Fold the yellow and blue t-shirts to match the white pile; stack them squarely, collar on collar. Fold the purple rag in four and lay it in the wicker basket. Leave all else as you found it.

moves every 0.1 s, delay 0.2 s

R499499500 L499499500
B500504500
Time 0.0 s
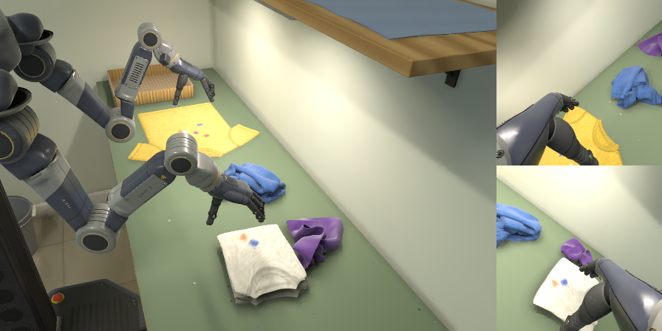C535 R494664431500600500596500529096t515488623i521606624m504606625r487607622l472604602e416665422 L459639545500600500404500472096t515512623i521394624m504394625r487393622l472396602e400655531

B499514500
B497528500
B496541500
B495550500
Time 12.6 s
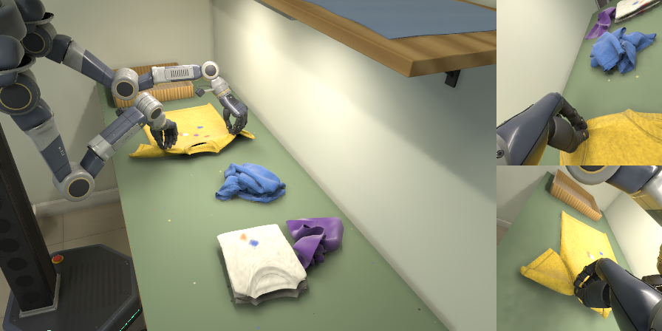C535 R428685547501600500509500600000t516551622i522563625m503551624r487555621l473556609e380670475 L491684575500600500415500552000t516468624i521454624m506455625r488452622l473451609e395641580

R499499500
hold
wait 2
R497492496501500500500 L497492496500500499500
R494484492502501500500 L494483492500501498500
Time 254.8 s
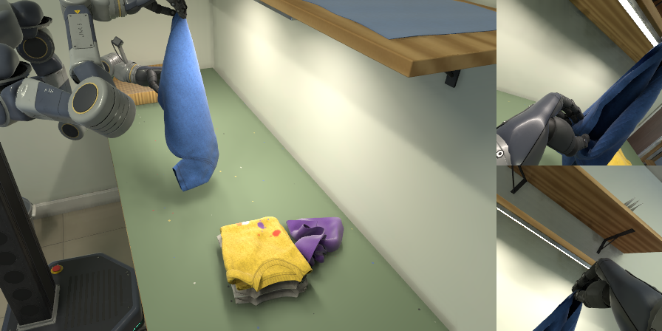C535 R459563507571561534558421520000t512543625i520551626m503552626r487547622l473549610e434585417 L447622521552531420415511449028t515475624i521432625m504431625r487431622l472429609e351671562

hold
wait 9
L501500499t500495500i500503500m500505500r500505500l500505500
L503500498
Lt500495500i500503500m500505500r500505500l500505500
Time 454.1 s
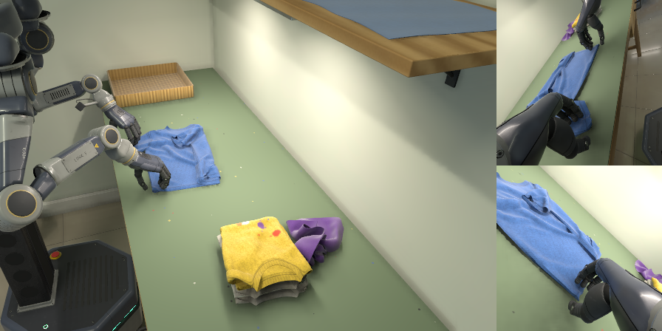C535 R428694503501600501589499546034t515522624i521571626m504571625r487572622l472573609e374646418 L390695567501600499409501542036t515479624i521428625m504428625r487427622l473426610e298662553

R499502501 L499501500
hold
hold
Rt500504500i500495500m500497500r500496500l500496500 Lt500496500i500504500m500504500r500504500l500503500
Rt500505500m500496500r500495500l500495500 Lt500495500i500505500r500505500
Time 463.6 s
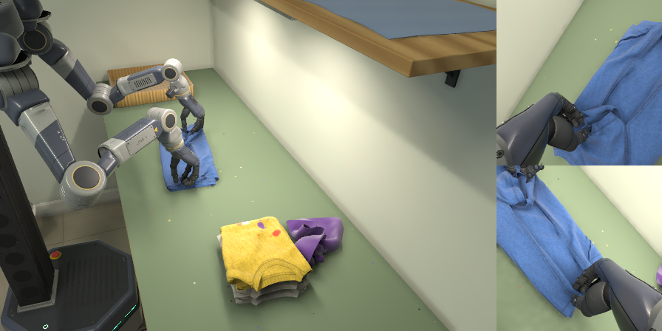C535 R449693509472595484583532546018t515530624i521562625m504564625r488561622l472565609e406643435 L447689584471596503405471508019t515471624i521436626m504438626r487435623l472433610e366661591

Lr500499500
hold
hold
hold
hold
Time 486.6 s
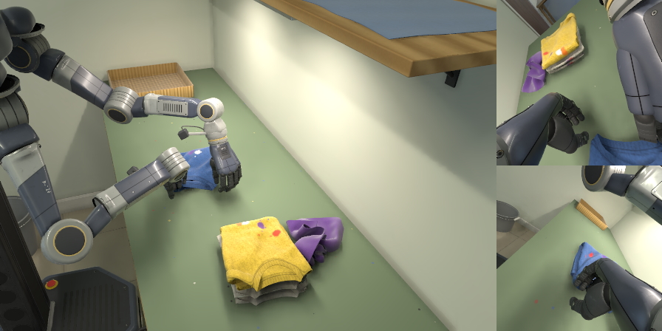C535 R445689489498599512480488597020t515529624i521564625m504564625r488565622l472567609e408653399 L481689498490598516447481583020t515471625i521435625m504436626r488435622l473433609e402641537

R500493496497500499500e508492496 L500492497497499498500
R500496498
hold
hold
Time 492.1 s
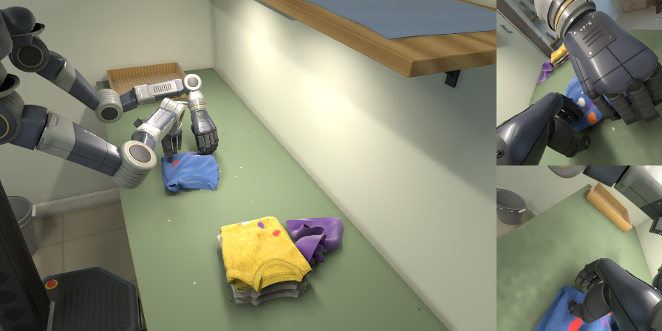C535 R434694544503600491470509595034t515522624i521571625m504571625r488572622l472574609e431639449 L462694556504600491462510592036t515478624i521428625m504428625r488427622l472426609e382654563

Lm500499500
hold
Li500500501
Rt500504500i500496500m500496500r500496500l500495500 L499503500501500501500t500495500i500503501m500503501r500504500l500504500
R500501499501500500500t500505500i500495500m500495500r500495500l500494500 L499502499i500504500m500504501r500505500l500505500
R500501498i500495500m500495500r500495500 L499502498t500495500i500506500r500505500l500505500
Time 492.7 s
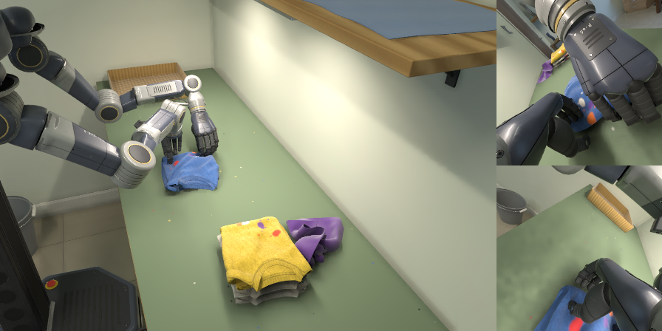C535 R434695544503600491469510595034t515522624i521571625m504571625r488572622l472574609e431639449 L462694556504599491462510592035t515478624i521428626m504428625r488427622l472426609e382654563

Rt500505500i500495500m500495500r500495500l500495500 L499503498502500501500t500495500i500507500m500505500r500505500l500505500
R500501498501500500500i500495500m500495500r500495500l500495500 L499503498t500496500i500506500m500505500r500505500l500505500
R500501498t500505500i500495500m500495500r500495500l500495500 L499503499t500496500i500507499m500505500r500505500l500505500
R500501498501500501500t500505500i500494500m500495500r500495500l500495500 L499504499501500501500t500496500i500508499m500505500r500505500l500505500
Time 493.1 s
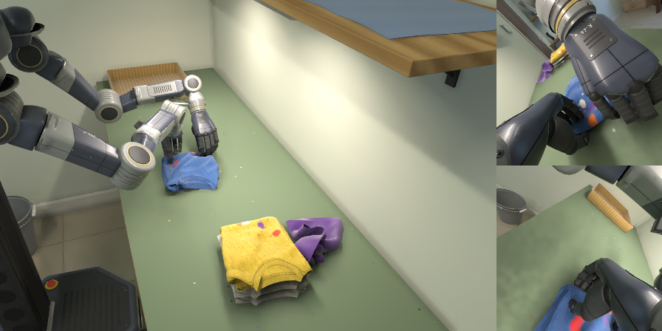C535 R434695544503600492469509595024t515525624i521565626m504564625r488565622l472567609e431639448 L462694555504600492462509592024t515472625i521433626m504433625r488434622l472432609e382654562

R500501498t500506500i500494500m500495500r500495500l500496500 L499504499502500501500t500496500m500505500r500505500l500505500
R500501498501500500500t501506500i500494500m500495500r500495500l500495500 L499503499t500495500i500507500m500505500r500505500l500505500
R500502498501500500500t501507500i500494500m500494500r500495500l500495500 Lt500495500i500501499m500505500r500505500l500506500
R500502498t501508499i500493499m500494499r500495500l500495500 L499504500501500501500t500495500m500505500r500505500l500506500
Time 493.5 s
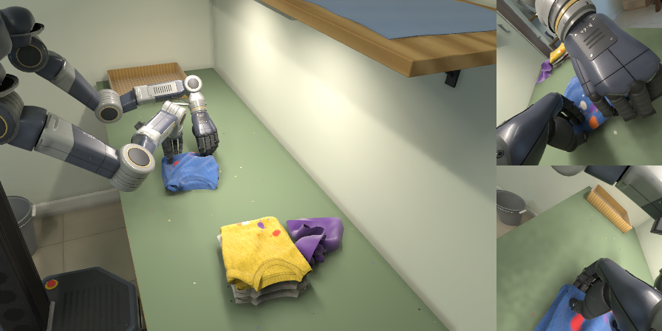C535 R434694543502600493469508595015t514528625i521558626m504559626r488559622l472561609e431640447 L462694554504600493462508592014t515467625i521438626m504437625r488440622l472439609e382654562

R500502498501500500500t500504499i500492499m500494499r500495500l501495500 L499504499502500502500t500495500m500505500r500505500l500506500
Ri500492498m500493499r500495500l501495500 Lt500495500m501500500r500505500l501506500
Rr500494500l500495500 L498504500t500494500i500499501m500499500r500505500l501506500
R500503498i499497499m500493499r500494500l500495500 Lt500493500r500505500
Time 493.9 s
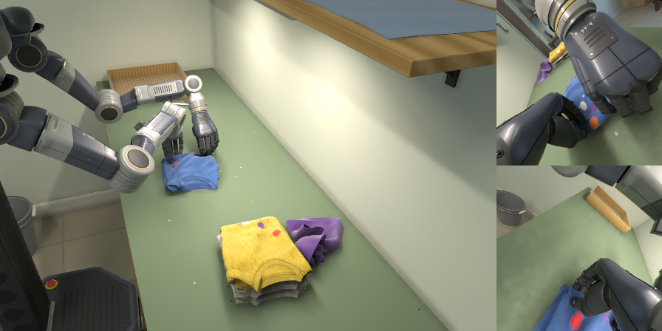C535 R435694543502600494469506595009t514530625i522553626m504554626r488553622l472554609e431640446 L463694553503600494463507593008t515462625i521439625m504440626r488446622l472446609e382654562

Rt501509498i499497499m500498499l500497500 Lt500493499i500499500r500504500
Rt501514497i499494498m500498498 Li500502499m500501500r500494500l500496500
Rt502517496i499491497m501497498r500499499 Lt501490497i500507499m500504500r500495500l500494500
Rm501496498 Lt501487496i500509499m500505499
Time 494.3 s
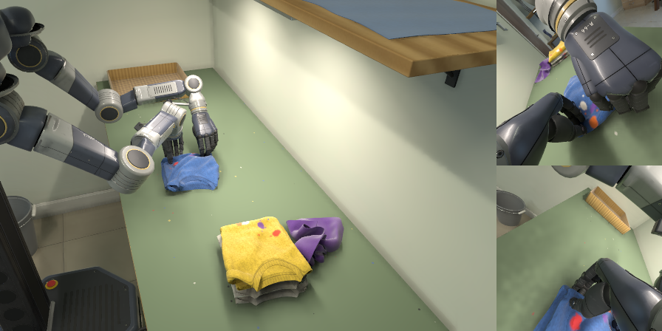C535 R435694543502600494469506595007t515529625i521552626m504551626r487548622l472549609e431640446 L462694554503600494462506592005t515458625i521437625m504438625r488452622l473451609e382654562

Li500508498m500505499
Rt501515496i499492497m500495498 Lt501491497i499507498m500505499r500501500
Ll500501500
hold
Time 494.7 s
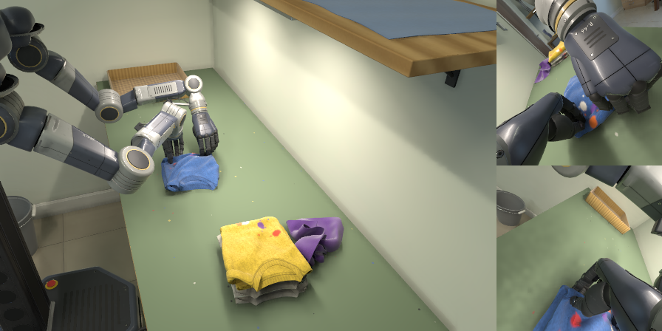C535 R435694543502600494469506595004t515532625i521550626m504551626r487548622l472549609e431640446 L463694553503600494463506593000t514449623i521442625m504442625r488447622l473445609e382654562

Rt501516496 Lt502493497i500506498
Rt502518495i500490497 Lt502491497i500507498m501503500
Rt502524492i499487495m501493497 Lt503485494i500511497m501504499
Rt502525491i499486494 Lt503484493i499511496m501505498r500501500
hold
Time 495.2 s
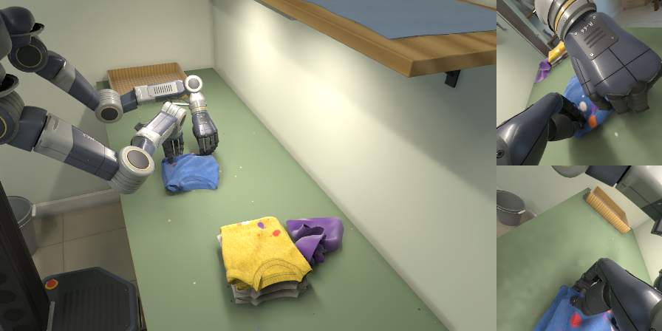C535 R435694543502600494469506595004t515532625i521550626m504551626r487548622l472549609e431640446 L463694553503600494463506593000t514448623i521442626m504444625r488447622l473446609e382654562

Lm500505498
R499503498500500501500m500492496 Li499512496
Rt502526491
hold
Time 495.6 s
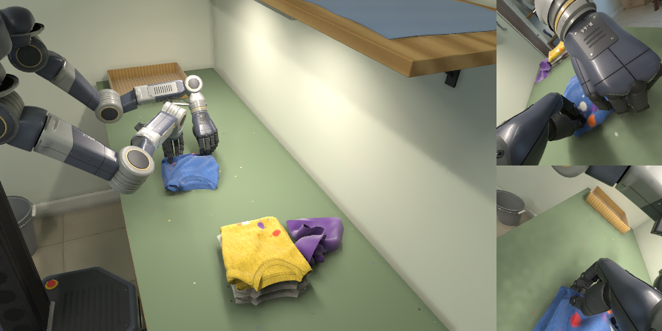C535 R435694543502600495469506595003t515532625i524550625m504550626r487548622l472549609e431640446 L463694553503600494462506592000t514447622i521442626m504444625r488448622l473446609e382654562

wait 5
R499500499 L498500500
R499495498500501500500 L499496499
R499489497501501500500e504496495 L499490498
R500485497502501500500e505494495 L499484497l500501500
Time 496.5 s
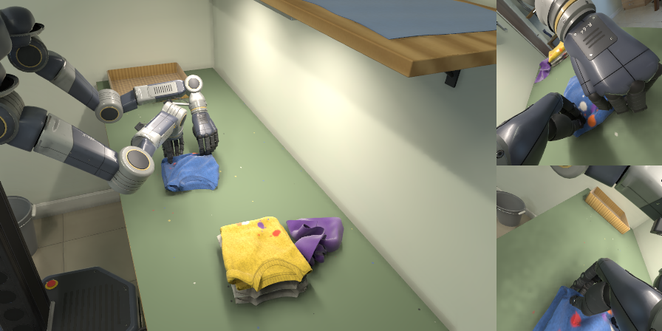C535 R435694543502600494469506595003t515532625i524550626m503550626r487548622l472549609e431640446 L462693553502600494462506592000t514447622i521442626m504443625r488448622l473446609e383654562

R500482496 L500482496
R500482495501501501500 L501482495t504486494
R500483495501501501500 L500483494
R501483495502501501500 L501483494499500499500
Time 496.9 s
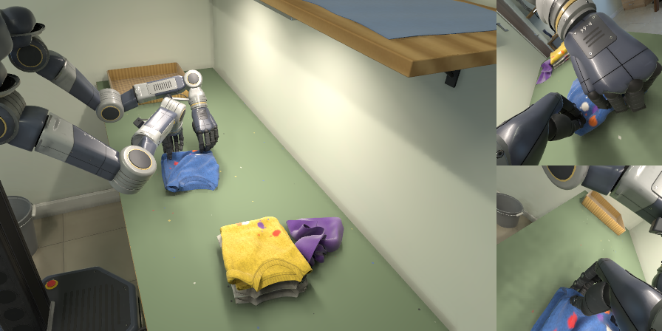C535 R435687541502600496470504595002t515532625i524550625m503550626r487548622l472549609e433638443 L463687552502600495462506592000t513446622i521442626m504444625r488448622l472447609e383653562

R502483494 L501483494
R501484493501501500500 L501484493t504490494
R501487493501501500500 L501487494499500500500
R500491495 L500491495
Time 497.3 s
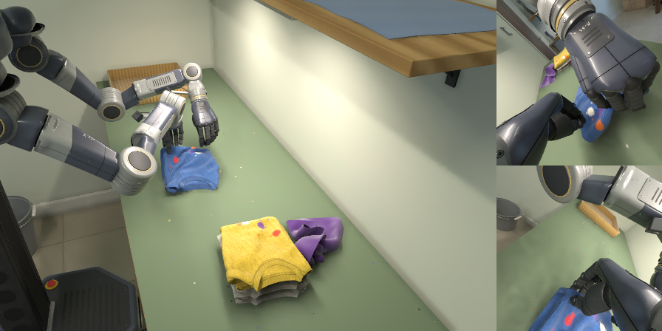C535 R436680539500600498472502596002t515532625i524550625m503550626r487548622l472549609e434637440 L463680550503600494462507592000t514446622i521442626m504444625r488448622l472447609e385652562

L500495497
R500499499 Lt503489494
hold
L499500499
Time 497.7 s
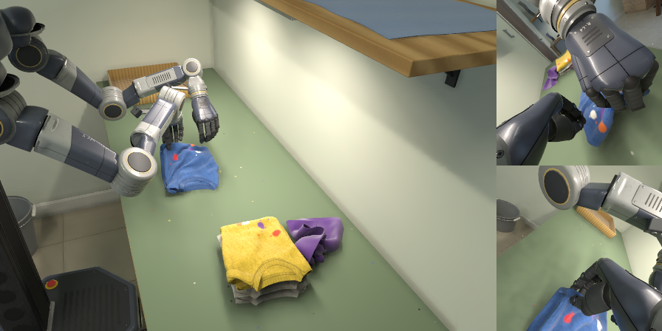C535 R436677538500600499472501596002t515533625i524550625m503550626r487548622l472549609e435636439 L464677548503600493462507592000t514448622i521443626m504444625r488448622l472447609e386651562

hold
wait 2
R498500500
hold
hold
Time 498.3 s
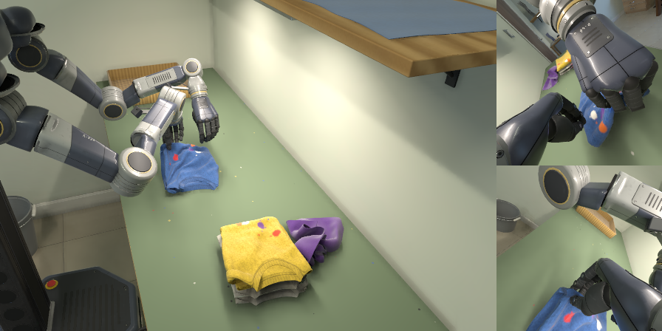C535 R436677538500600499472501596002t515533625i524550625m503550626r487548622l472549609e435636439 L464677548503600493462508592000t513448621i521444625m504445625r488448622l472447609e386651562

hold
L497499504498500499500t503493497i499507497m500502499r500498500l499497500
L495499509495500497500t502512502i500494500m500490501r500491501l498490502
L493500514491500496500t502529504i500482501m500480501r500473501l499475501
L492501516489500496500t502534503i500477500m500476500r500471500l501472499
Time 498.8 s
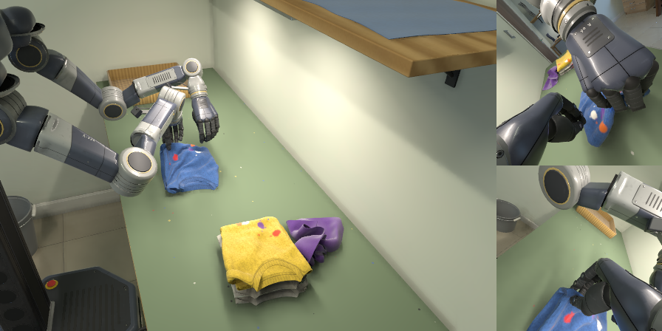C535 R436677538500600499472501596002t515533625i524550625m503550626r487548622l472549609e435637439 L463677550504599491463510592000t513449622i521443625m504444625r488447622l472446610e385652562

L493501514488500495500t500530501i500480500m500482500l502480498
L494501511488500495500
L494501507488500495500r500498499
L495502504488500495500l500499500
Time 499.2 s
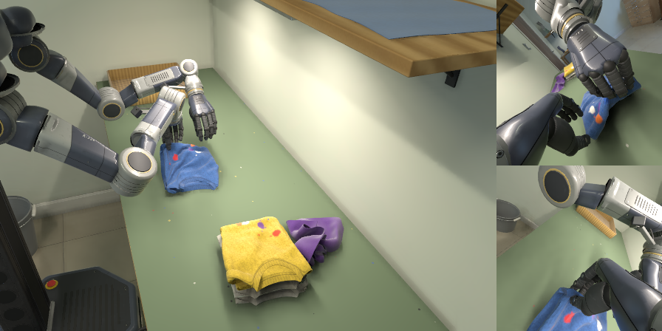C535 R436677538500600499472501596002t515533625i524550625m503550626r487548622l472549609e435637439 L461677556511596474464529589049t515483625i521420626m504420625r487418622l472417610e382653564

L496507500488500495500
L497512497488500495500
L497515495489500496500
L498517493491500496500
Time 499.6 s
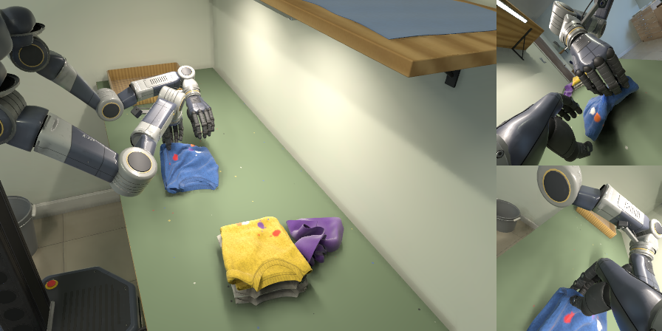C535 R436677538500600499472501596002t515533625i524550625m503550626r487548622l472549609e435637439 L460679557518588456467547582056t515488624i521418626m504418625r487417621l472415609e380654564

L500517490495500497500
L501516487
L501512487500500500500
L500508489
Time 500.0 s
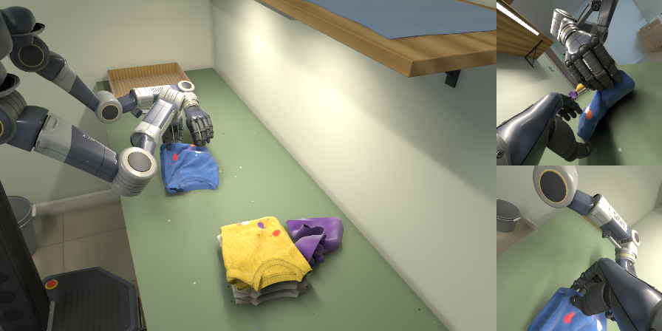C535 R436677538500600499472501596002t515533625i524550625m503550626r487548622l472549609e435637439 L460687553522582446469558576056t515488624i521418626m504418625r487417621l472415609e380655562

L500503494
hold
hold
L499499499
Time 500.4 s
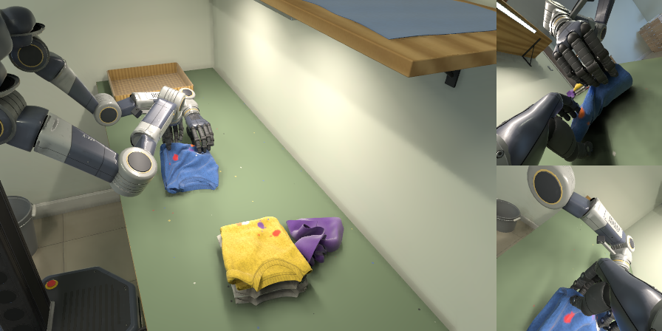C535 R436677538500600499472501596002t515533625i524550625m503550626r487548622l472549609e435637439 L460690550522582446469558576056t515488624i521418626m504418625r487417621l472415609e379656561

hold
Lt500495500i500504500m500504500r500504500l500503500
L499499498i500505500m500505500r500505500l500504500
L500500497t500495500i500505500m500505500r500505500l500504500
L500500497t500496500i500505500m500505500r500505500l500504500
L500500497t500496500i500506500m500505500r500505500l500504500
